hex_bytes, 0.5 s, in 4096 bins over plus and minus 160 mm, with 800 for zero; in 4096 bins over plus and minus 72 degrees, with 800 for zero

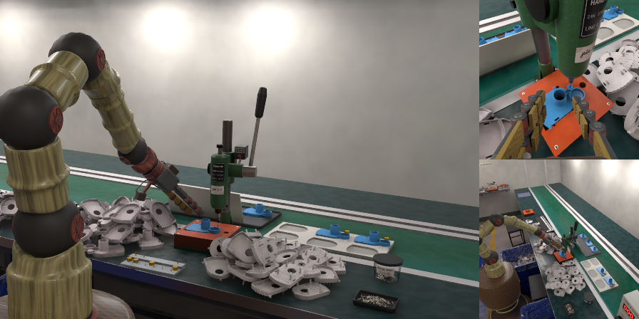R -123 476 1597, 59 70 40, 57 0 -82, 44. Base. Camera 596, 1 20 98, 100 -3 0

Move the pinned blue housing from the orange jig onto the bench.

7F4800A3D800800800AA8800800800
